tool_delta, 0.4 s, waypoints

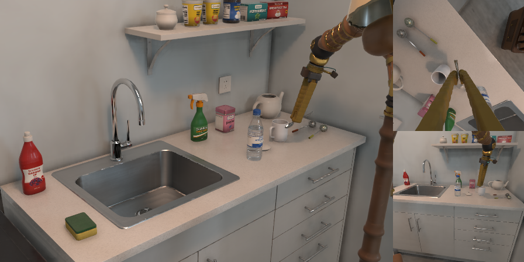R 443 604 1789, -22 97 12, 8 14 -99, 4. Camera 924, 0 35 94, 100 -1 0

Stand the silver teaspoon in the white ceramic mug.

R474435484493541473496
